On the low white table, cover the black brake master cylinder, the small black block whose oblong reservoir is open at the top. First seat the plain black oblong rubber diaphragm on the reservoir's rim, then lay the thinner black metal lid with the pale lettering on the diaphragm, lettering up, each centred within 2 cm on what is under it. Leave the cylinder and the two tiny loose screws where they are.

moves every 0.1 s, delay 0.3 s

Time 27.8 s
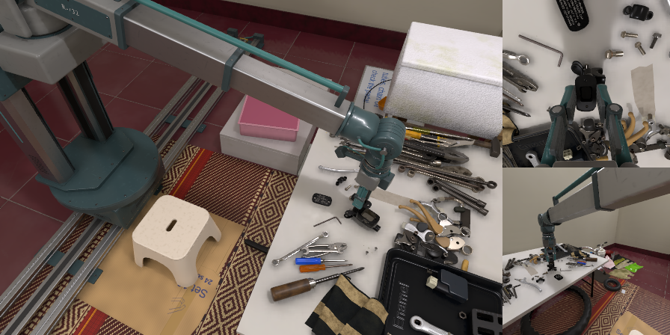C549 R575687385499600500566500575027e552625396

hold
hold
hold
R499506500
R499512500501501501500
R499515500
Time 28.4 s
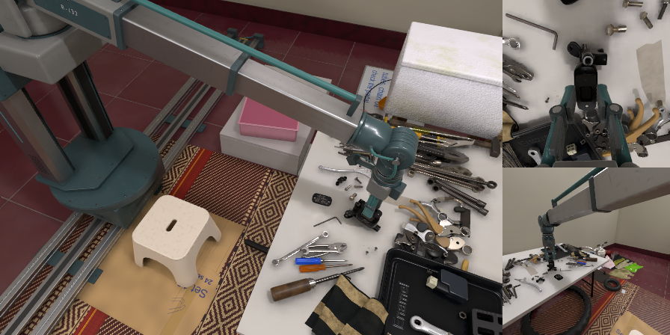C549 R580689380500600500570500572028e558627391

R500512500
R500508500
hold
R500503500
hold
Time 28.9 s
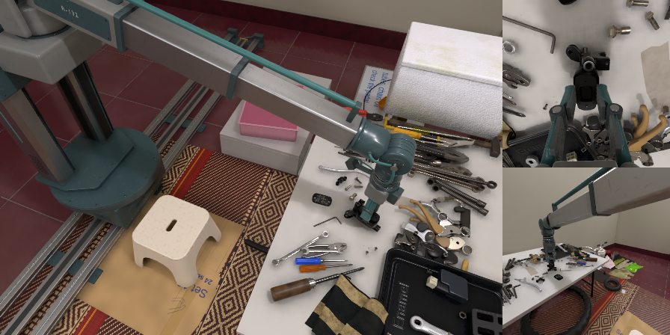C549 R580694380499600500570500571028e558631390

hold
hold
R500500500500500500515
hold
hold
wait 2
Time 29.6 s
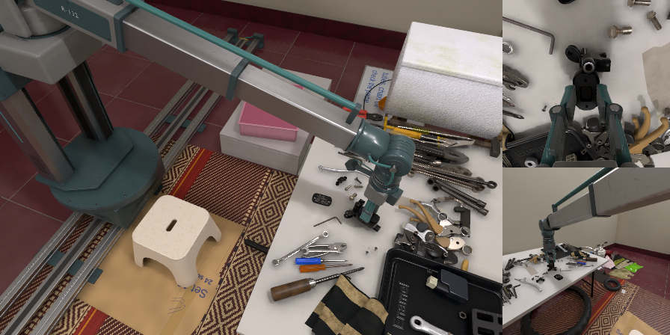C549 R580695380500600500570500571028e558632390

hold
R500498500500499500509
R498489502500497500500
R493479505500495500500
R478476514500490500500
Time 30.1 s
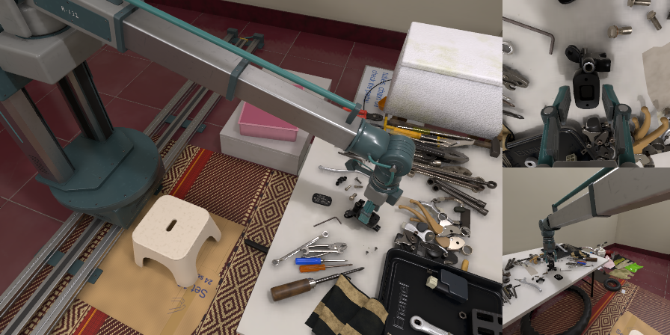C549 R580695380500600500570500571043e558632390

R463480524500486500500
R451489532500482500500
R447497535500481500500
R449511533500481500500
R456522529500482500500
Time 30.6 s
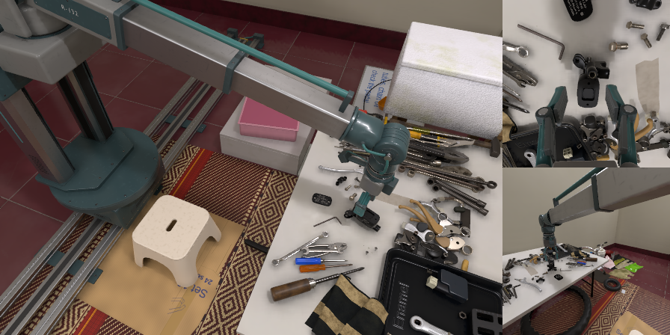C549 R574688385499600500562500578052e552625394

R470529521500485500500
R482528512500489500500
R492519505
R497509501500497500500
hold
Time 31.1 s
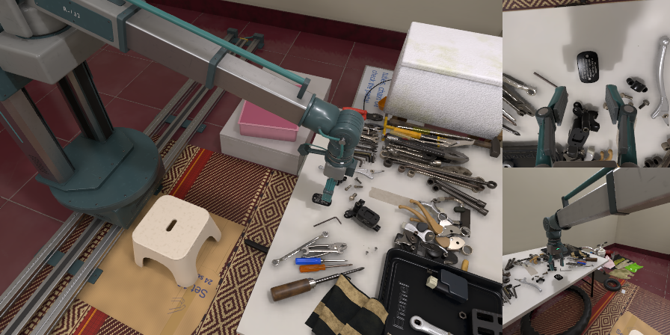C549 R554692398500600500539500592052e532629408

R500500500
hold
R500501500
R501509501500499500500
R501516501
R501520501500498500500
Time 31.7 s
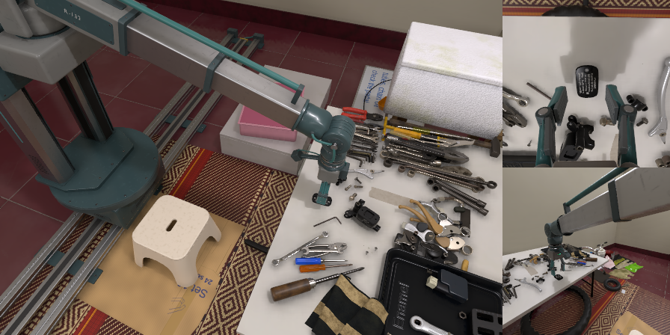C549 R552697400500600500533500594052e530633409

R501517500
R500512500
R500507500500500500476
R500502500500502500500
hold
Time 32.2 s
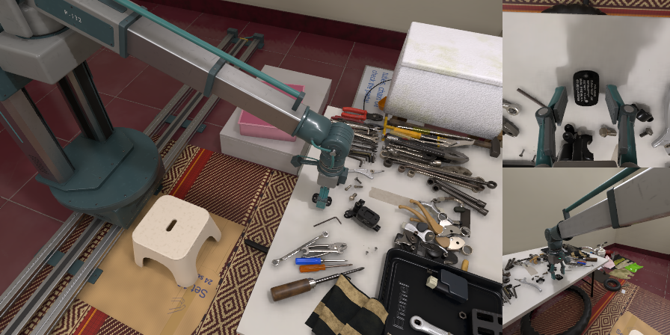C549 R552704400500600500532500595052e530638409

R500500500500502500500
hold
hold
hold
hold
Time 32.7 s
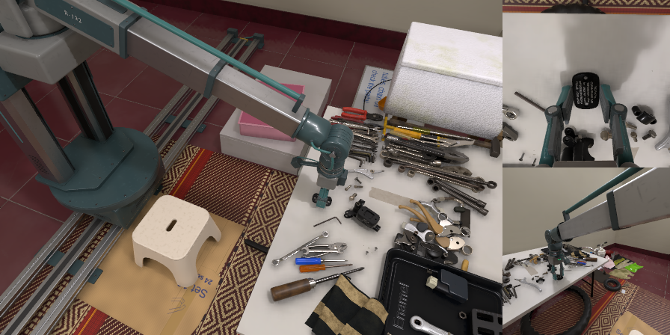C549 R552705400500600500533500594036e530640409

R500500500500500500490
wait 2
R500490500500502500500
R500479499500503500500
R502464498500507500500
R506457496500511500500
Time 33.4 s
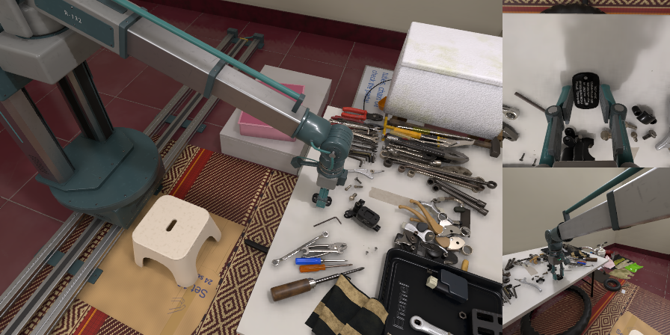C549 R552705400500600500534500594035e530640409

R519460487500514500500
R532471478501516500500
R544485470501516500500
R549494468500516500500
R548499469500515500500
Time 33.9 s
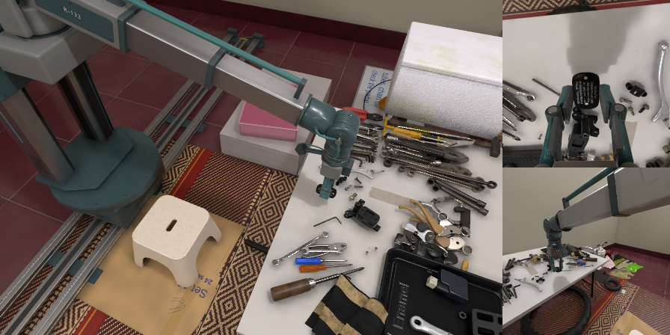C549 R554691398500600500544500590035e532628408

R544502471500514500500
R535505476500512500500
R526507482499509500500
R514505490
R506503496
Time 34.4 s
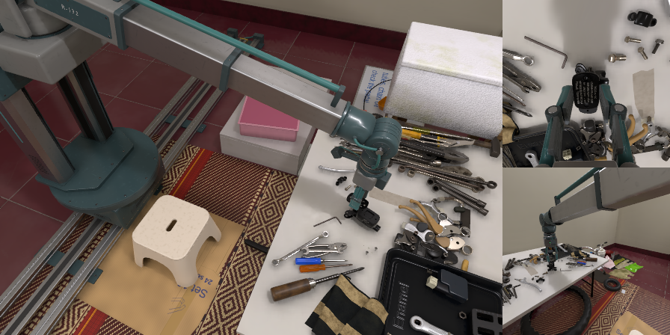C549 R574687385500600501564500577035e551625394

hold
R500500500
hold
R500501500
R500506500
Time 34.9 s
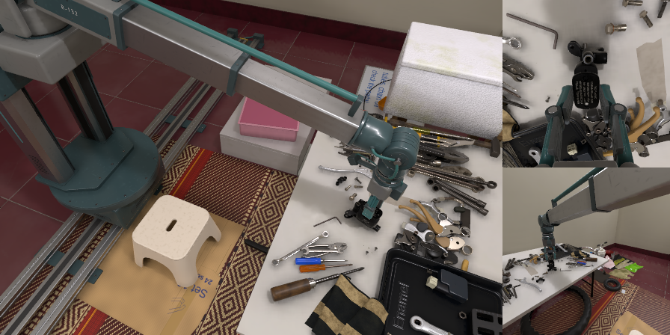C549 R580689380500600500570500571035e558627390

R500512500
R500514500
R500512500
R500508500
R500505500
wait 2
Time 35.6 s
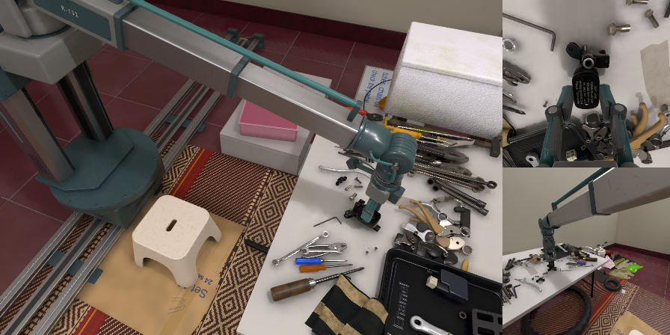C549 R580693380500600500570500571035e558630390

hold
R500500500501500500510
R500500500501500500508
hold
hold
hold
